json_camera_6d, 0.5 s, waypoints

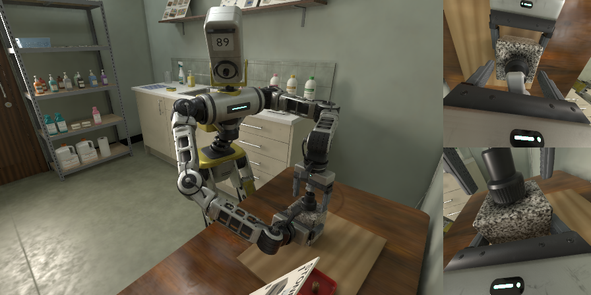R 286 245 791, 72 -6 69, 67 29 -68, 95. L 289 173 764, 2 91 42, -61 -32 73, 92. Base. Camera 626, -2 -91 -41
{"right": {"position": [0.286, 0.245, 0.791], "rotation": [0.154, -0.956, -0.250, 0.673, 0.287, -0.682], "gripper": 0.095}, "left": {"position": [0.289, 0.173, 0.764], "rotation": [-0.796, 0.269, -0.542, -0.605, -0.321, 0.729], "gripper": 0.092}, "base": [0.000, 0.000, 0.000]}

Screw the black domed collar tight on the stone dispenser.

{"right": {"position": [0.286, 0.245, 0.791], "rotation": [0.156, -0.955, -0.251, 0.667, 0.289, -0.687], "gripper": 0.085}, "left": {"position": [0.289, 0.173, 0.763], "rotation": [-0.797, 0.268, -0.542, -0.604, -0.321, 0.729], "gripper": 0.038}, "base": [0.000, 0.000, 0.000]}
